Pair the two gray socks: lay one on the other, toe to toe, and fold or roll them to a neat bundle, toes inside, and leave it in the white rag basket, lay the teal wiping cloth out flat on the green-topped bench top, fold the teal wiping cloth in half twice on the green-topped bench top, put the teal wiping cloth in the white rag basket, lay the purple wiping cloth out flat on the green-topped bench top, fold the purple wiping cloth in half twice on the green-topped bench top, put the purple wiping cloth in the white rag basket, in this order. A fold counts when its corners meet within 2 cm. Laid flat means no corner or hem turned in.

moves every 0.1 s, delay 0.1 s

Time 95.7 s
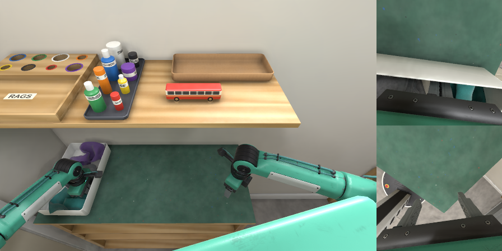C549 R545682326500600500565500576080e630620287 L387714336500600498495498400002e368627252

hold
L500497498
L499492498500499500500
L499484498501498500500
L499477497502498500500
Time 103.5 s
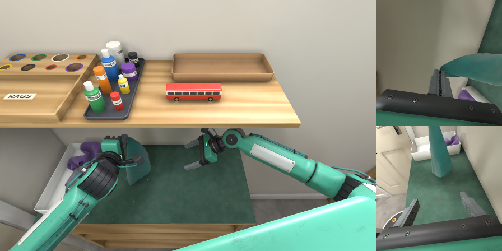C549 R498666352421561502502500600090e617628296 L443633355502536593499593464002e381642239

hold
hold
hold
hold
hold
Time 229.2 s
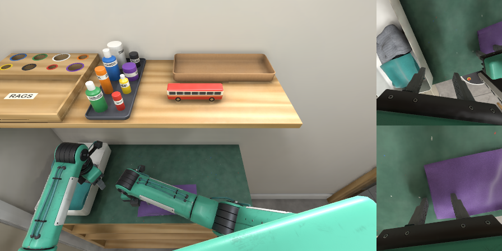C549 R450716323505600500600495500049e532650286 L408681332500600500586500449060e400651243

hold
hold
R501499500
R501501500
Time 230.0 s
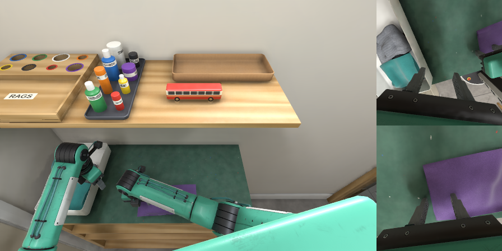C549 R449716324504600500600496500049e532650286 L408681333500600500586500449060e400651243

R507503500500501498488
R510503500500500497500
R513503500500500497476
R513503499500500496500
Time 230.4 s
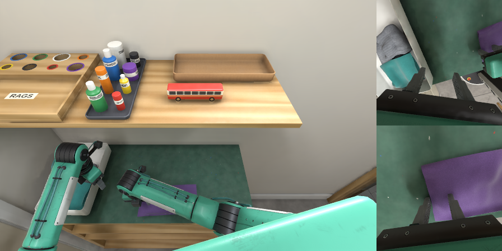C549 R451716323505600500600495500028e533651286 L408681332500600500586499449060e401651243

R512503499500500496490
R511503499500500496490
R509503499500501497492
R508503499500501498492
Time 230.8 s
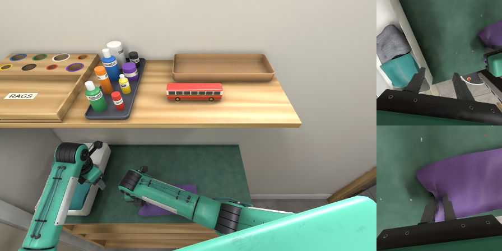C549 R454716323509600500600491500017e534651286 L408681332500600500586500449060e400651243

R507503500500500499495
R505504499
R505504499
hold
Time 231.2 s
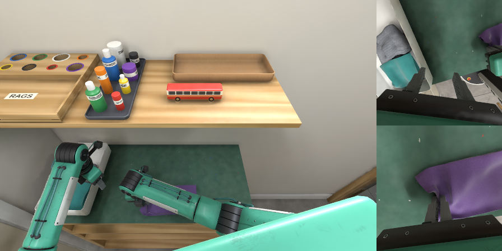C549 R455716323509600500600491500006e535651286 L408681332500600500586500449060e400651243

hold
R505504499500500499490
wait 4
R507497499499500500500
R510489499499500503500
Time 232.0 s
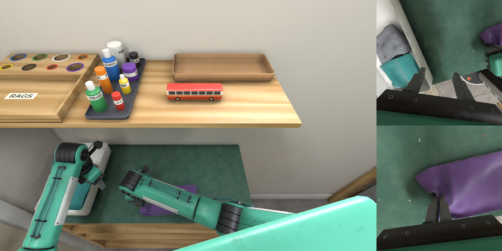C549 R455716323509600501600491500005e535651286 L408681332500600500586500449060e400651243

R512475500500500507500
R518465500500500511500
R526463500499500514500
R533466500499500517500
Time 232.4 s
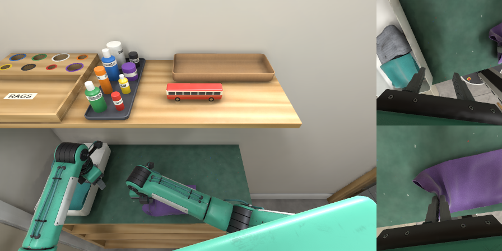C549 R460707323499600500600501500004e545654284 L408681332500600500586500449060e400651243

R539475501499500521500
R543486501499500523500e570502478
R546499501500500524500
R546510501500500524500
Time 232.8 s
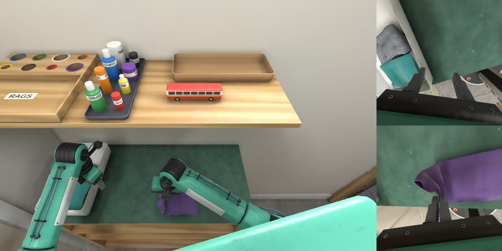C549 R476696323470595499595530500004e571657276 L408681332500600500586500449060e400651243

R544519501500500521500
R540525501500501517500
R532526501500501512500
R525524500500500507500
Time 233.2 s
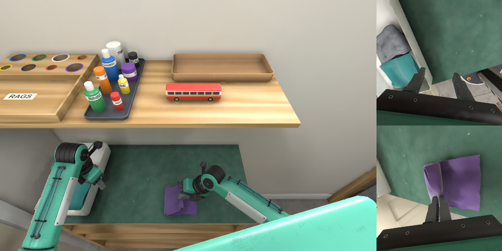C549 R494704324442582499582558500004e596653263 L408681332500600500586500449060e399651243

R516517500500500503500
R508509499
R503504499
hold
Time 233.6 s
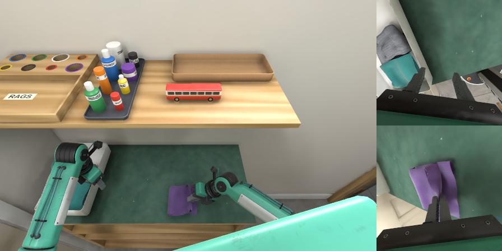C549 R502711324437577499577563500004e602650260 L408681332500600500586500449060e399651243

R500499499500500501500
hold
hold
R500499499500500500521
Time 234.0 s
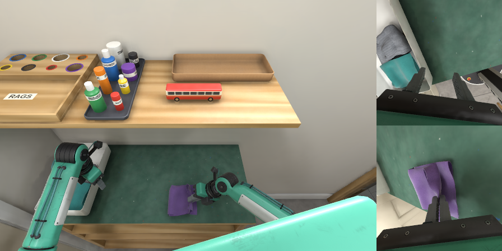C549 R502712324436577499577564500004e602650260 L408681332500600500586500449060e400651243

hold
hold
hold
hold
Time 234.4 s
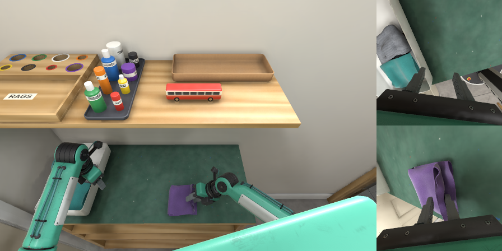C549 R502712324436577499577564500025e602650260 L408681332500600500586500449060e400651243

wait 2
R503497499 L502499499
R507493499501499499500 L505499498500498500500
R513488500502496498500 L516500495500495500500
R516483500503492496510 L529500492500492500500
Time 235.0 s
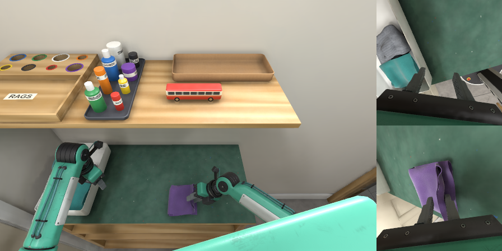C549 R504710324437578499578563501025e604650260 L409681332500600500586500450060e400652243

R513482501505486492500 L544501489500489500500
R508484502507480489508 L553501487500486500500
R505485503509476487500 L557502486500484500500
R503486503509474486509 L558502486500484500500
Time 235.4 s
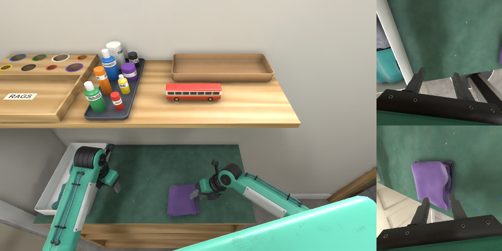C549 R509703325447584493582553521043e608646269 L426681328500600499594500465060e412656240

R501487502509473485500 L559502486500484500500
R501487502510473485508 L557501485501484500500
R501486502510473485500 L552501486501486500500
R501486502509473485508 L544501488500488500500
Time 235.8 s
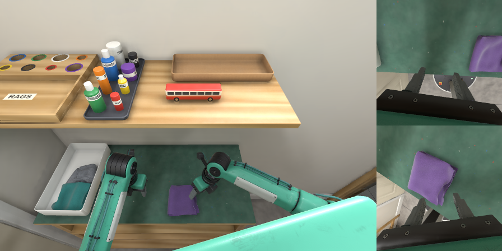C549 R510698326471595490574529560060e605642284 L451683321500600500599500489060e431660236

R501487502509475486500 L529500492500492500500
R501489502508477488500 L516500495500496500500
R500492501506483490500 L506500497
R500494500504489493500
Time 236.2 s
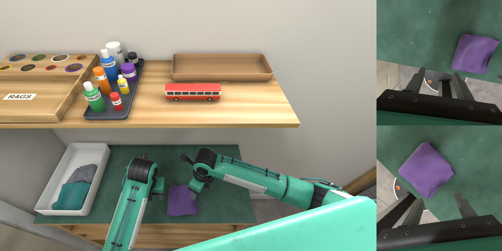C549 R510692328494600496549506587068e600639296 L465683318500600500600500503060e442660233

R500496499502494497500
R499498499501499499503
R500500499500500500500 L500499499
hold
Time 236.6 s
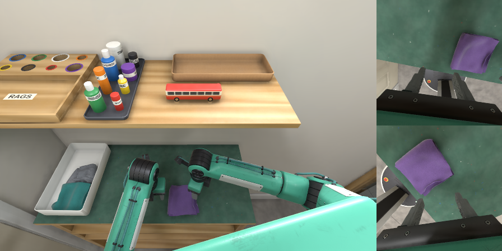C549 R511691328501600500540500592071e598638299 L466683318500600500600500503060e442660233

hold
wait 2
R499499498
R498499498
hold
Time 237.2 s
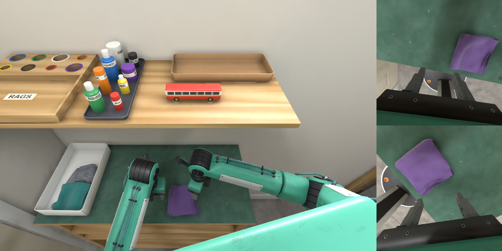C549 R511691328501600499540500592071e598638299 L466683318500600500600500503060e442660233

hold
hold
R496505498500495500500
R491512497500488500508
